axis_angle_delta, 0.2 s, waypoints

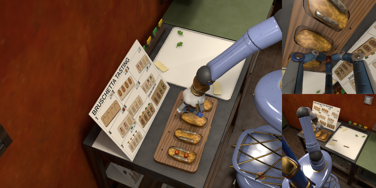R 466 279 81, 27 2 -96, 96 6 28, 14, tips 0 -17 132, 12 7 131, -13 7 132. Base. Camera 186 1116 1309, 31 -54 -78, -90 -43 -7

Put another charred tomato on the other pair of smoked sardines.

position: -1.9 6.3 -0.6; rotation: 0.23 -0.93 0.27 1.9; gripper: 0.0; thumb: 0.0 0.3 -0.2; index: -0.6 -0.2 -0.3; middle: 0.5 -0.3 -0.3
base: 0.0 0.0 0.0
